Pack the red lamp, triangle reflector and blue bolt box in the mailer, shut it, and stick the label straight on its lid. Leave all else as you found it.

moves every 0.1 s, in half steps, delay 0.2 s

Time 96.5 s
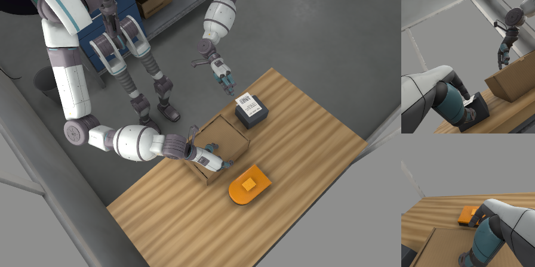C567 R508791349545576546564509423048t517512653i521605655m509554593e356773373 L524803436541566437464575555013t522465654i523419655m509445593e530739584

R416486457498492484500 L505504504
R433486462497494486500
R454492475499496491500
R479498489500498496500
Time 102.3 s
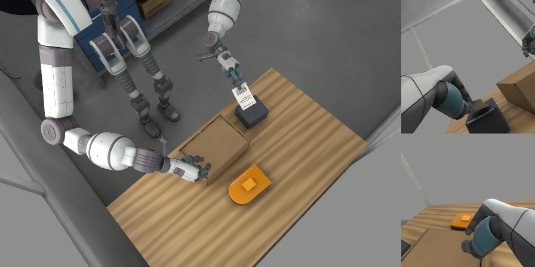C567 R489785338553571547569497427005t522540653i524576655m509554593e337770372 L531788432543566438461576553000t521450653i525433654m509445581e533735581

L498464393490494503500e508552406
L480464395488494502500e502554399
L460472402488494502500e495560396
L442476409489492500500e487564393
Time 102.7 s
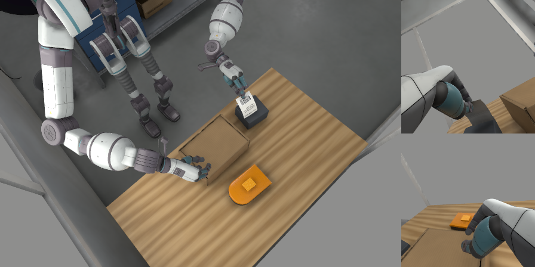C567 R489785338553571547569497427005t522540653i524576655m509554593e337770372 L532780412544562435458578546000t521450653i525433654m509445581e536745563

L426482418491492501500e477568393
L414488424490494503500e467568396
L411492427488494502500e458566396
L410498429488494502500e452564394
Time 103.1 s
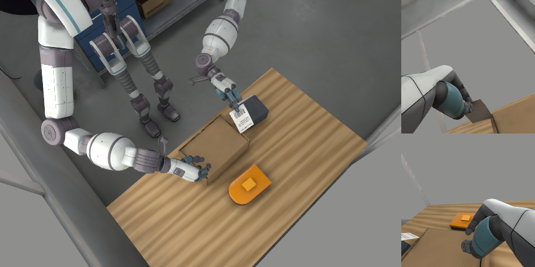C567 R489786338553571547569497427005t522540653i524576655m509554593e337770372 L521776393546558433455581538000t521450653i525433654m509445581e532758541

L413502428491494501500e447560396
L417504427493494501500e445554402
L432500438493496501500e450540417
L452502454493496501500e464526440
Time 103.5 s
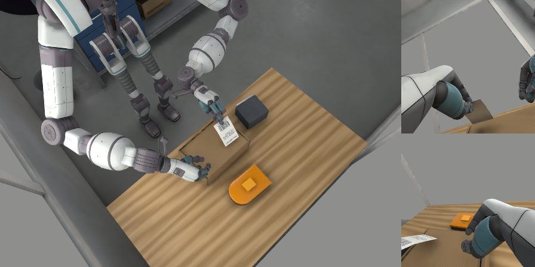C567 R489786338553571547569497427005t522540653i524576655m509554593e337770372 L505775380548554431452582531000t521450653i525433654m509445581e525767525

L473504476
L489500489
hold
hold
